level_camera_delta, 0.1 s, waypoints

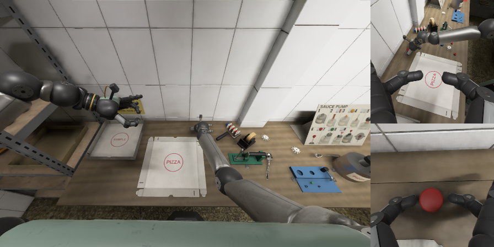R 109 776 613, 0 80 60, 100 -3 3, 50, tips 0 -34 130, 23 101 131, 0 33 132, -23 103 129. L -184 364 352, 79 58 17, 21 0 -98, 29, tips 0 25 129, 23 -101 130, 0 -22 131, -23 -103 129. Base. Camera 1652, 0 76 65, 100 0 0

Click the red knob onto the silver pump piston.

R500499500500500500497t500502499i500503497m500498499r500499500 L501500500500500500501t500501500i500499499m500500500r500501501 B500500500
